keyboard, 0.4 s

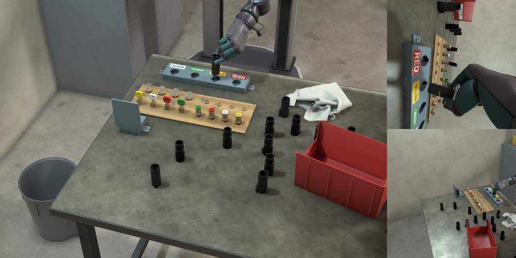R 44 1102 1597, -81 57 -14, 12 -7 -99, 5, tips 16 28 122, 16 63 122, 7 33 70, -8 29 64, -17 31 56. Base. Camera 1192, -2 66 75, 100 3 0

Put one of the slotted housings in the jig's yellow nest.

> d3 f9 w1 i1 e1 j1 x5
